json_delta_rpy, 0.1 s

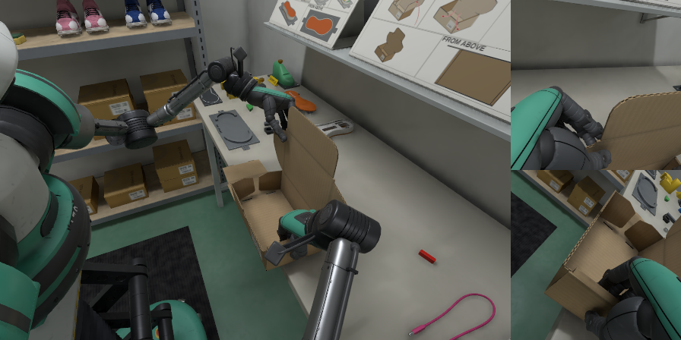R 479 -98 881, 0 -2 -100, -2 100 -2, 6, tips 16 44 121, 21 65 125, 4 65 124, -13 65 121, -27 64 109. L 567 102 1031, -2 -74 -68, -100 2 0, 8, tips 15 -33 125, 21 -55 127, 4 -56 124, -13 -55 121, -28 -52 108. Base. Camera 305 -367 1371, 27 72 -64, 92 -38 -4

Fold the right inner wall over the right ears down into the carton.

{"right": {"grip": 0.00}, "left": {"position": {"x": -10.0, "y": 7.3, "z": 7.8}, "rotation": {"roll": 3.0, "pitch": -0.5, "yaw": -1.3}, "grip": 0.33, "thumb": {"thumb_x": 0.0, "thumb_y": 3.2, "thumb_z": 0.9}, "index": {"index_x": 0.0, "index_y": -5.4, "index_z": 0.6}, "middle": {"middle_x": 0.0, "middle_y": -1.8, "middle_z": 1.0}, "ring": {"ring_x": 0.0, "ring_y": -5.7, "ring_z": -0.1}, "little": {"little_x": -0.3, "little_y": -3.6, "little_z": 0.0}}}
